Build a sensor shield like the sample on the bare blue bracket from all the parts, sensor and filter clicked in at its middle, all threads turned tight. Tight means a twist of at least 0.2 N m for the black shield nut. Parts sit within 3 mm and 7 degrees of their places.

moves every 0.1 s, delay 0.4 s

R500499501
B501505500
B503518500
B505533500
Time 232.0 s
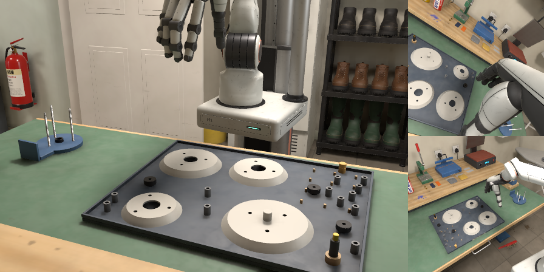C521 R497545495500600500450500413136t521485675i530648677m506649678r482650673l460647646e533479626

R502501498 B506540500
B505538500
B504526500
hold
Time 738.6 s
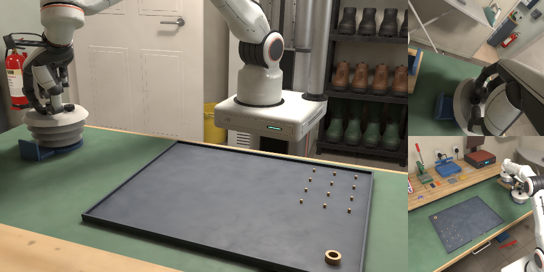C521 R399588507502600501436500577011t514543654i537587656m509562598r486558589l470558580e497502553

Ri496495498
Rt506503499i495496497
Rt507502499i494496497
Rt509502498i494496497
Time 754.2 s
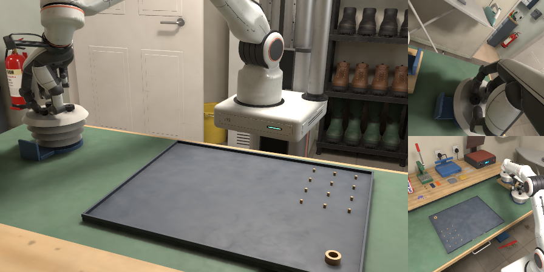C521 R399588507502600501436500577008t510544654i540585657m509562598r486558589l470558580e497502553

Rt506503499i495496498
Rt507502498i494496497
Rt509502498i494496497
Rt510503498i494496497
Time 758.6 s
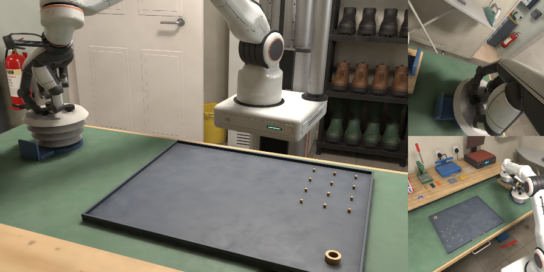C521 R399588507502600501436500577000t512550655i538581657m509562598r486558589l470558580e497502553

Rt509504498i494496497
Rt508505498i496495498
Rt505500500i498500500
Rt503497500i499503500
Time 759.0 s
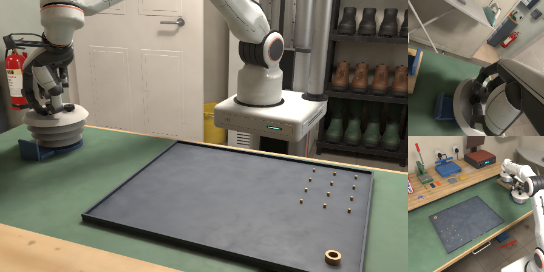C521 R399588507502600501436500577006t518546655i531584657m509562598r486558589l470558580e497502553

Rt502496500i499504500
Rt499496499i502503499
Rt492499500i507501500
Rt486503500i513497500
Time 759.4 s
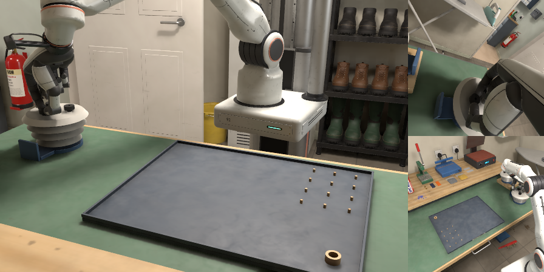C521 R399588507502600501436500577009t525544655i525586657m509562598r486558589l470558580e497502553

Rt485506500i514494500
Rt490506500i509494500
Rt498507500i502494499
Rt503508499i496493498
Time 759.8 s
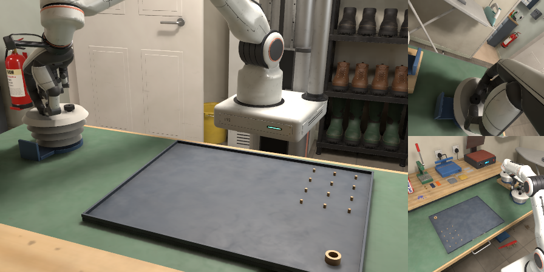C521 R399588507502600501436500577014t521540655i530590657m509562598r486558589l470558580e497502553

Rt505508499i495492498
Rt505504499i496495498
Rt506503499i496496498
Rt507502498i495497497
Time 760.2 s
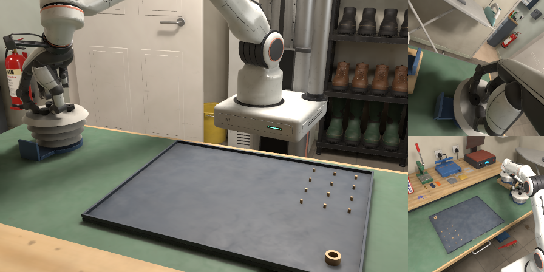C521 R399588507502600501436500577003t510548655i541582656m509562598r486558589l470558580e497502553

Rt508502498i494497497
Rt509502498i493497497
Rt510503498i493496497
Rt510504498i494496498
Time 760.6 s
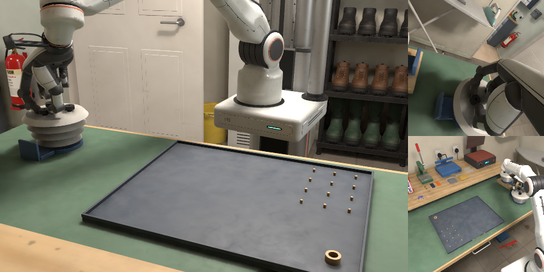C521 R399588507502600501436500577001t512549655i538582657m509562598r486558589l470558580e497502553

Rt509505498i496495498
Rt507506498
Rt504499500i499501500
Rt503496499i499504499
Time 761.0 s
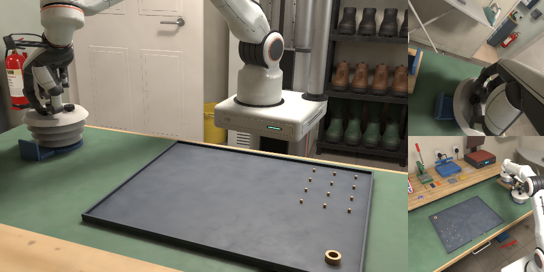C521 R399588507502600501436500577007t520545655i529585657m509562598r486558589l470558580e497502553

Rt501496499
Rt495497499i504502499
Rt488501500i511499500
R501499501t484505500i515496500
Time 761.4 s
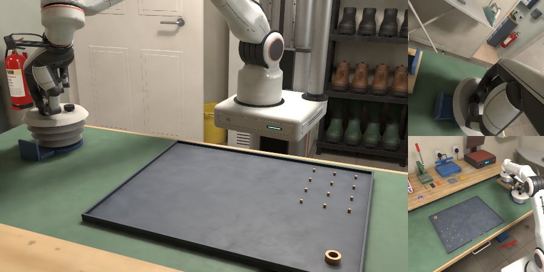C521 R399588507502600501436500577009t525544655i526587657m509562598r486558589l470558580e497502553

Rt487507500i511494500
Rt494507500i504493500
Rt501507500i498493499
Rt505508499i495492498
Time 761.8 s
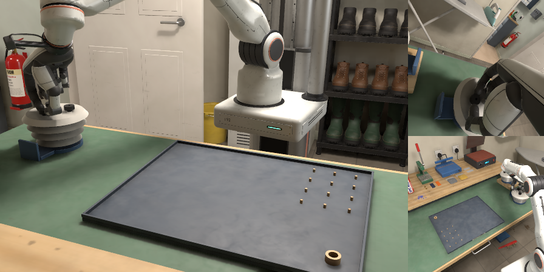C521 R399588507502600501436500577013t518541654i533589656m509562598r486558589l470558580e497502553

Rt506505499
Ri496495498
Rt507502499i496496498
Rt508502498i495496497
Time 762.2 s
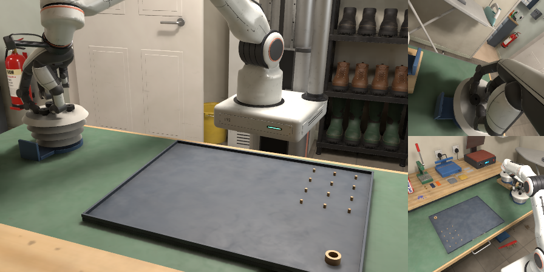C521 R399588507502600501436500577001t510549654i540582657m509562598r486558589l470558580e497502553

Rt509502498i493496497
Rt510503498i493496497
Rt510503498i493496497
Rt509504498i494495497
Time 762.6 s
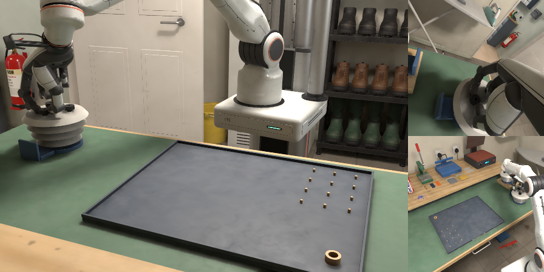C521 R399588507502600501436500577002t513549655i537583657m509562598r486558589l470558580e497502553

Rt508505498
Rt504499500i498500500
Rt502496500i499503500
Rt501495500i499504500
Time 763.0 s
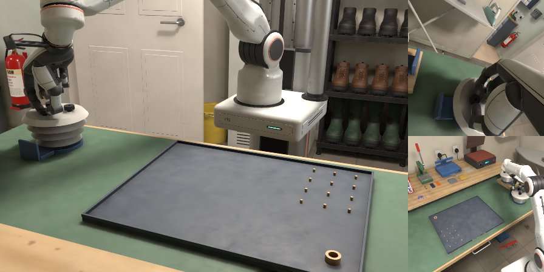C521 R399588507502600501436500577007t522545655i528586657m509562598r486558589l470558580e497502553

Rt497496499i503503499
Rt491499500i509500500
Rt485504500i514497500
Rt485506500i513494500
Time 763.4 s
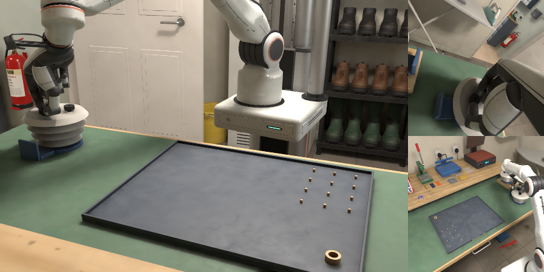C521 R399588507502600501436500577011t526543655i525588657m509562598r486558589l470558580e497502553

Rt491507500i507494499
Rt499507500i500493499
Rt504508499i496492498
Rt505507498i495493498
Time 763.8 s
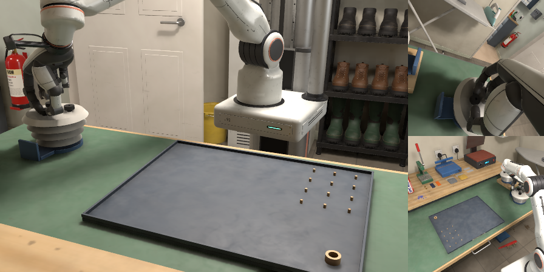C521 R399588507502600501436500577011t515542655i536588657m509562598r486558589l470558580e497502553

Rt505504499i496495498
Rt506502499i496496498
Rt507502499i495496498
Rt508502498i494497497
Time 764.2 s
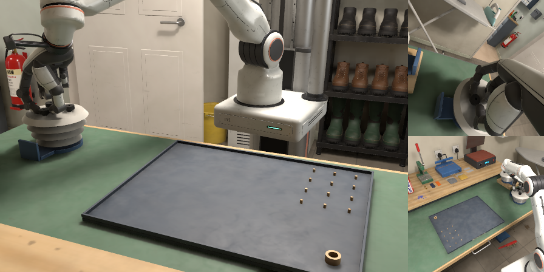C521 R399588507502600501436500577000t511550654i539581656m509562598r486558589l470558580e497502553

Rt509502498i493497497
Rt509503498i493496497
Rt509504498i494495497
Rt508505498i496495498
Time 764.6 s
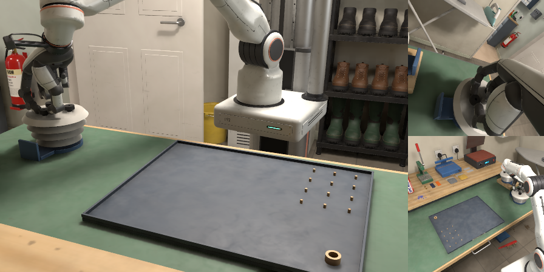C521 R399588507502600501436500577003t514548655i536582657m509562598r486558589l470558580e497502553

hold
Rt503498500i499502500
Rt502495500i499505500
Rt500495500i501504500
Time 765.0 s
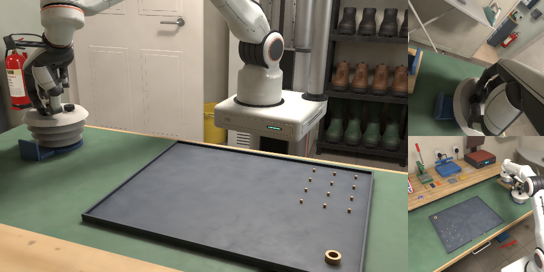C521 R399589507502600501436500577007t523545655i527585657m509562598r486558589l470558580e497502553

Rt493497500i506502500
Rt487502500i512498500
Rt484505500i514495500
Rt489507500i510494499
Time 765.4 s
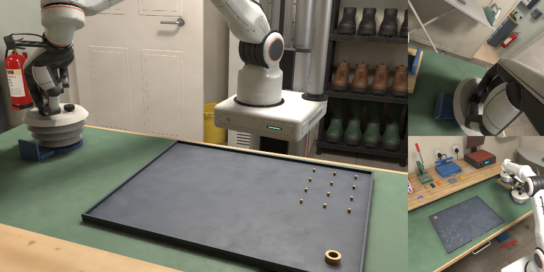C521 R399588507502600501436500577012t527542655i525589657m509562598r486558589l470558580e497502553

Rt496507500i503493499
Rt503508499i498492498
Rt505508498i495492498
Rt506505499
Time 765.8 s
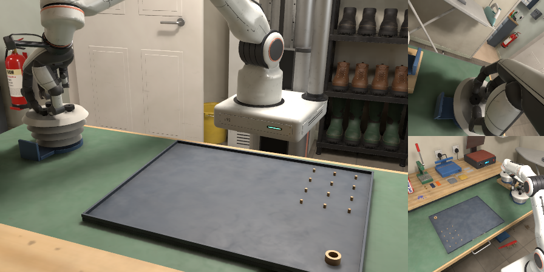C521 R399588507502600501436500577009t512544655i539586657m509562598r486558589l470558580e497502553

Rt505503499i496496498
Rt506502499i495497498
Rt507501498i494497497
Rt509502498i493497497
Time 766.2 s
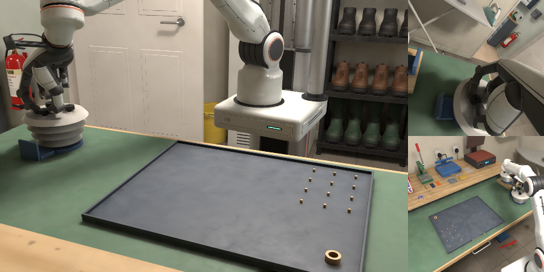C521 R399588507502600501436500577000t511551654i539580657m509562598r486558589l470558580e497502553

Rt509502498i493497497
Rt510503498i494496497
Rt509504498i495495498
Rt507505498
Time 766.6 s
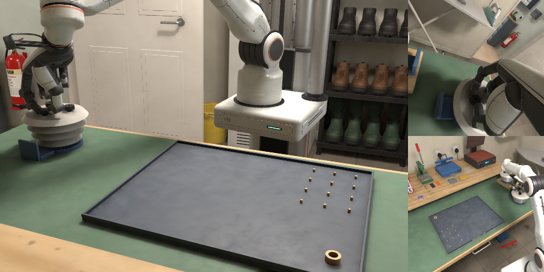C521 R399588507502600501436500577003t515548655i535583657m509562598r486558589l470558580e497502553

Rt504499500i498501500
Rt502496500i499504500
Ri499504499
Rt496497499i503503499
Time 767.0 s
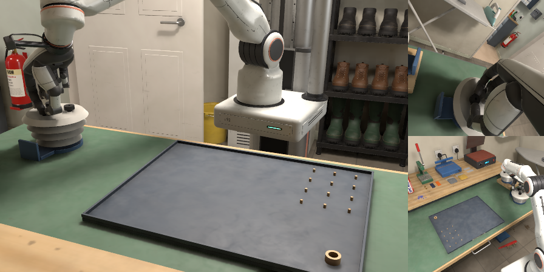C521 R399588507502600501436500577008t524544655i526585657m509562598r486558589l470558580e497502553

Rt489500500i510500500
Rt485504500i515496500
Rt486506500i513494500
Rt493507499i506493499
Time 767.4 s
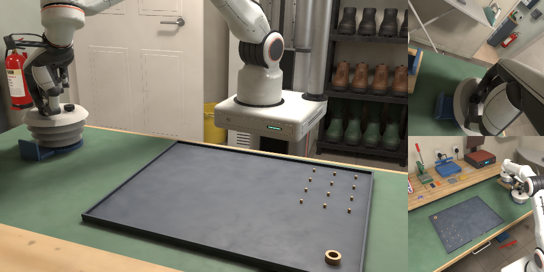C521 R399588507502600501436500577013t526541655i525589657m509562598r486558589l470558580e497502553

Rt500507499i499493499
Rt505508499i495492498
Rt506506499
Rt505504500i496495498
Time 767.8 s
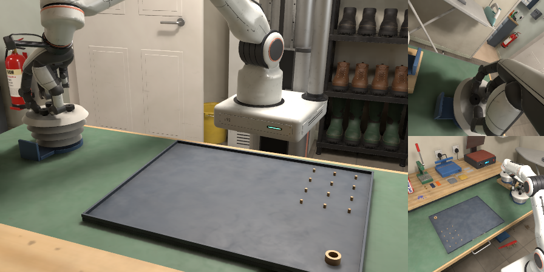C521 R399588507502600501436500577007t510545654i541585657m509562598r486558589l470558580e497502553

R501500501t506503499i496496498
Rt507502499i495496498
Rt509501498i494497497
Rt510502498i493497497
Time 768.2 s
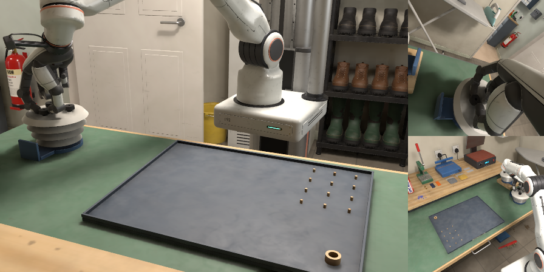C521 R399588507502600501436500577000t512550654i539581657m509562598r486558589l470558580e497502553

Rt510503498i493496497
Rt510504498i494495497
Rt508505498i496495498
Rt505500500i497500500
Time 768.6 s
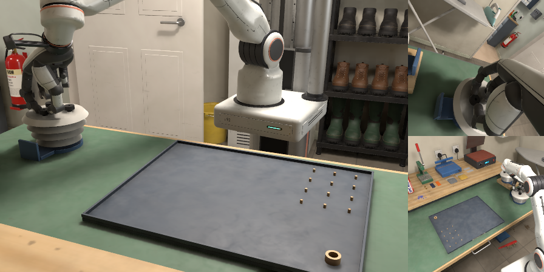C521 R399588507502600501436500577005t516547655i534584657m509562598r486558589l470558580e497502553

Rt503497500i499503500
Rt502496500i499505500
Rt499496500i501503500
Rt492499500i507501500
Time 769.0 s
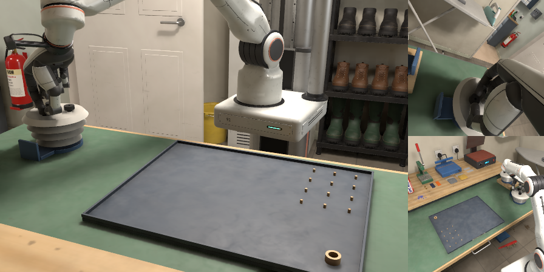C521 R399589507502600501436500577008t524544654i525585657m509562598r486558589l470558580e497502554

Rt486503500i513497500
Rt485506500i515494499
Rt490507500i509494499
Rt498507500i502493499
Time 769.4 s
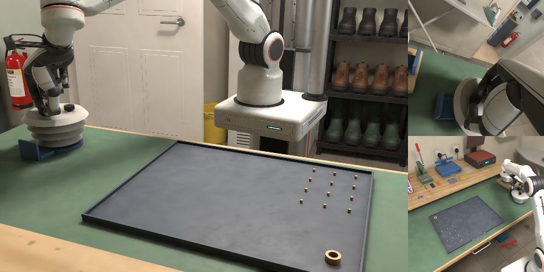C521 R399589507502600501436500577014t525540655i525590657m509562598r486558589l470558580e497502553

Rt504508499i497493499
Rt505507498i495492498
Rt505504499i495494498
Rt505503499i495495498
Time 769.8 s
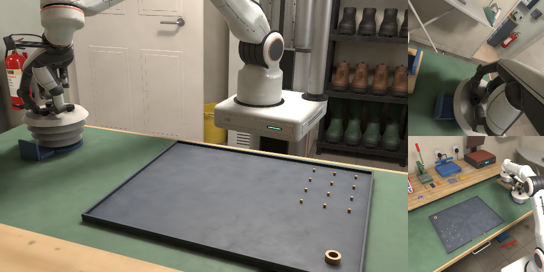C521 R399589507502600501436500577005t509546655i541584656m509562598r486558589l470558580e497502553

Rt507503499i495496498
Rt508502498i494497497
Rt510502498i494497497
Rt510503498i493496497
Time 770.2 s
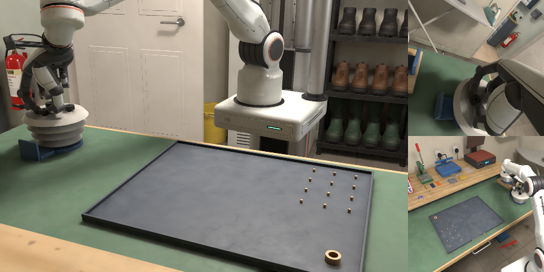C521 R399589507502600501436500577001t511550655i538581657m509562598r486558589l470558580e497502553

Rt510504498i494495498
Rt509505498i495495498
hold
Rt503498499i498501499
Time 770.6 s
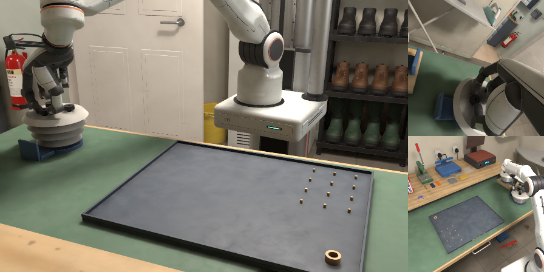C521 R399589507502600501436500577006t518546655i532585657m509562598r486558589l470558580e497502553

Rt502495499i499504499
Rt501495499i500504499
Rt495497500i505503500
Rt488501500i511499500
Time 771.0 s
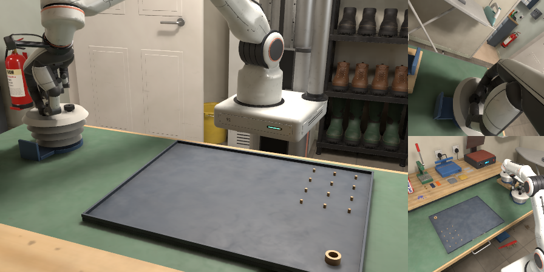C521 R399589507502600501436500577008t525545655i525585657m509562598r486558589l470558580e497502553

Rt484505500i514495500
Rt487507500i511493500
Rt494507500i504494500
Rt501508500i498493499
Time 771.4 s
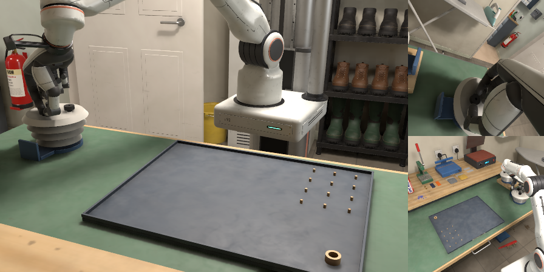C521 R399589507502600501436500577015t524540654i528590656m509562598r486558589l470558580e497502553

Rt505508499i495493498
Rt506505499
Rt505503499
Rt506502499i496496498
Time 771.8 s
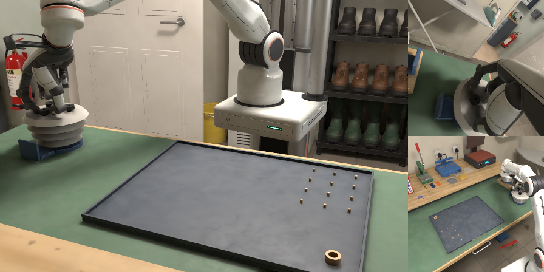C521 R399589507502600501436500577004t509547654i540583657m509562598r486558589l470558580e497502553

Rt507502498i495497497
Rt508502498i493497497
Rt509502498i493497497
R501499500t509503498i493496497
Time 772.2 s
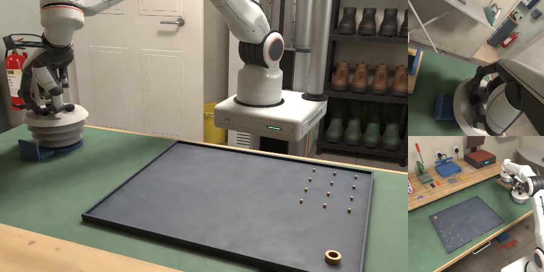C521 R399589507502600501436500577001t512550655i538581657m509562598r486558589l470558580e497502553

Rt509504498i494495498
Rt508505498i497495498
Rt504505498
Rt503501499i500499499
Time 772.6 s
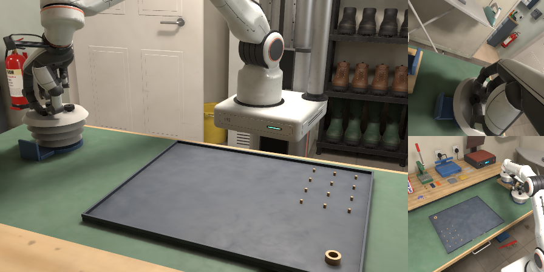C521 R399589507502600501436500577006t519546655i530585657m509562598r486558589l470558580e497502553

Rt502496500i500503500
Rt502495500i499505499
hold
Rt499498500i500502500
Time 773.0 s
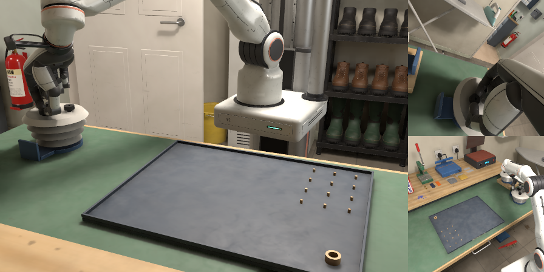C521 R399589507502600501436500577008t525545655i525585657m509562598r486558589l470558580e497502553

Rt498499500i501500500
hold
Rt500501500i499500500m500500501r500500501l500500501
Rt500502500i499502500m500500505r500500503l500498504
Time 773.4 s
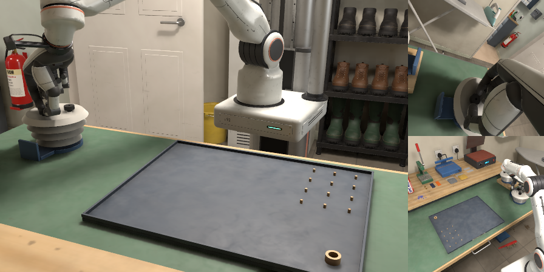C521 R399589507502600501436500577015t526540654i525590656m509562598r486558589l470558580e497502553

Rt499502500m500500507
Rt499501500i500502500m500499505r500500503l501498504
R500499500t499500500m500500503r500499502
Rr500499502
R500499500
hold
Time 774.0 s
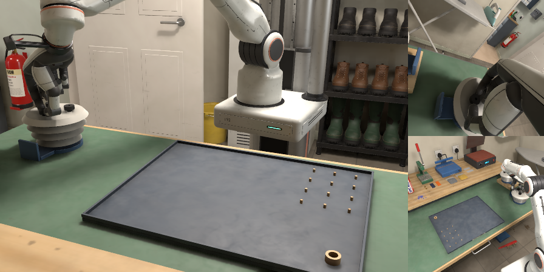C521 R399589507502600501436500577014t525541654i524592657m509562604r486558591l469556583e497502553

hold
Rt500502500i500498500
Rt500505500i500495500
hold
Ri501495500
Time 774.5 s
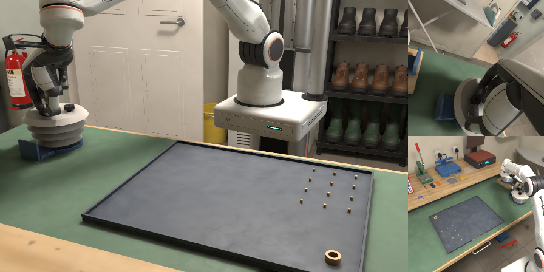C521 R399589507502600502436500577014t524541654i525592657m509562606r486557594l470555585e496502553

Rt500497500i501495500
Ri501495500
Rt500500499i500499499m500500499l500500499
Rt500504499i500497498m500500496r500500497l500501497
Rt500505498m500499495r500500496l501500496
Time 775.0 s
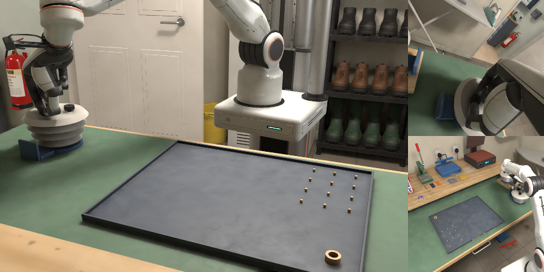C521 R399589507502600502436500577009t524544655i525587657m509562606r486557594l470555585e496502553

Rt501505499i501495498m500500495r500500496l501501496
Rm500500495r500500496l501501496
Rm500500496r500500496l501501496
Rt500504499m500500496r500501496
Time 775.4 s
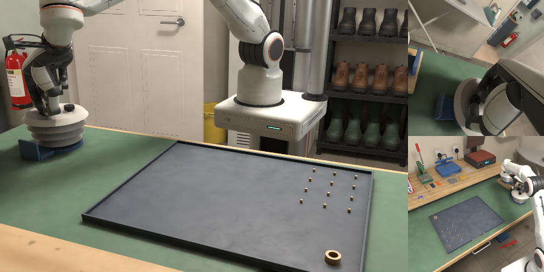C521 R399589507502600501436500577008t524544654i525586656m509562602r486557591l470556582e496502553

Rm500500496r500501496l500501497
Rm500500496r499501496l500501497
Rm500500496r499501496l500501497
Rm500501496r499501497l500501497
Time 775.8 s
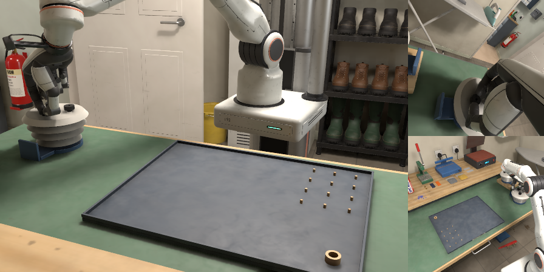C521 R399589507502600501436500577008t525544654i526586656m509562597r486557586l470557577e496502553

hold
Rm500502498r500502498l500501498
hold
hold
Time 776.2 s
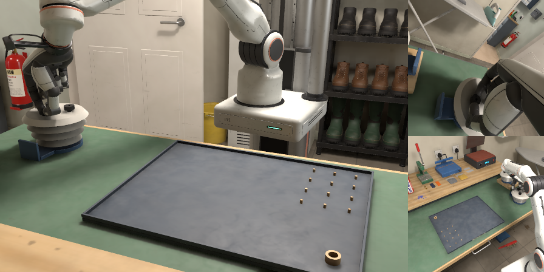C521 R399589507502600501436500577008t524544654i526586657m509562591r486558582l470558574e496502553

Rr499502499
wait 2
Rt500502499i500498499m500500502r500499502l500500501
Rt500496500i500504500m500500503r501498503l500499502
Rt499495500i502505500m500499504r500498504l501499503
Rt494497500i506503500m500499504r500499503l501499503
Rt489501500i511499500r500500503
Rt486505500i513495500m500500503l501500502
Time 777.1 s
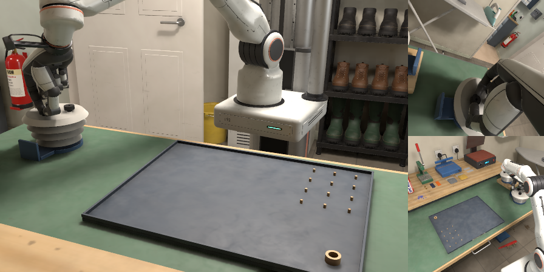C521 R399589507502600501436500577009t524544654i525586657m509564590r485560580l469559572e496502553

Rt489507500i509494500r500500502l501500502
Rt496507500i503493500m500500502
Rt502508499i497493498r500499502
Rt505508499i495492498m500500501l500500501
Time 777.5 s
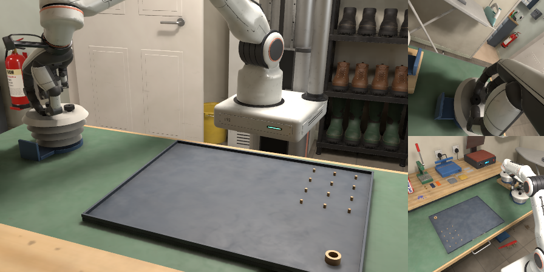C521 R399589507502600501436500577013t516541654i534589657m509563595r486559584l469558576e496502553

Rt505505499i496495498m500500501
Rt506503499
Rt506502499i496497498m500500501
Rt508501499i495497498r500500501
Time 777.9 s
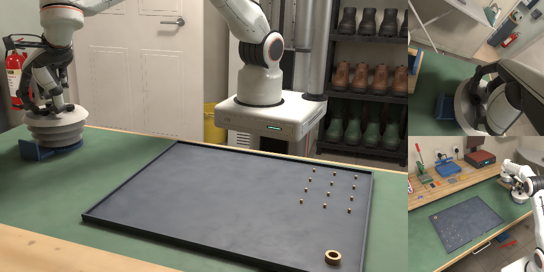C521 R399589507502600501436500577001t510550654i539581656m509563597r486559587l469558578e496502553

Rt509502498i494498497l501500501
Rt510502498i493497497
Rt510503498i493497498
Rt509504498i494496498m500500501
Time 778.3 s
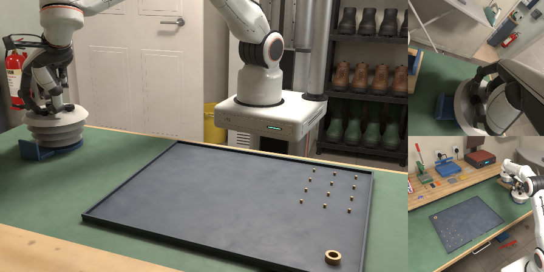C521 R399589507502600501436500577002t512549655i536582657m509563598r486558587l469558578e496502553

Rt508505498
R500499500t504499500i499501500
Rt503496500i500504500
Rt501495500i500505500
